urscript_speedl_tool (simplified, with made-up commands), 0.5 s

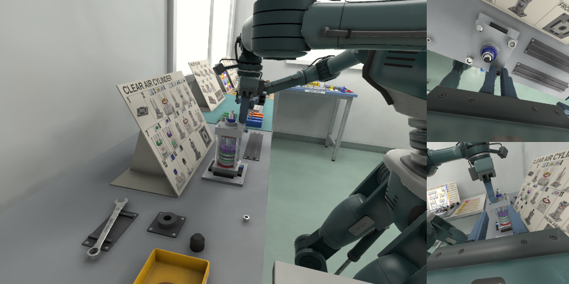R 127 177 856, -32 1 -95, -95 0 32, 40. L 100 192 693, -1 100 -1, 6 1 100, 12. Base. Camera 1143, 3 37 93, 100 -7 0

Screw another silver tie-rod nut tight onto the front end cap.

right: speedl(in_tool([0.000, 0.000, 0.000, 0.00, 0.00, 0.00]), a=5)
right: rq_move(161)
left: speedl(in_tool([0.000, -0.001, 0.001, 0.00, -0.01, 2.18]), a=5)
left: rq_move(255)
set_base([0.000, 0.000, 0.000])
